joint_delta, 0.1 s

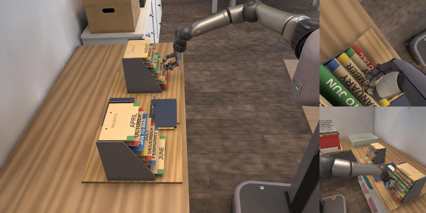R joints 96 61 62 71 100 45 2, 616 -391 871, 88 8 -47, -47 -4 -88, 10, tips 13 28 105, 20 51 105, 5 50 105, -8 34 55. Torso joints 762. Base. Camera 433 758 1561, 15 -76 -64, -99 -14 -6

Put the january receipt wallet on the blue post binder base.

R499487500493500501507501t500500500i500500500m500500500r500500499 B500500500
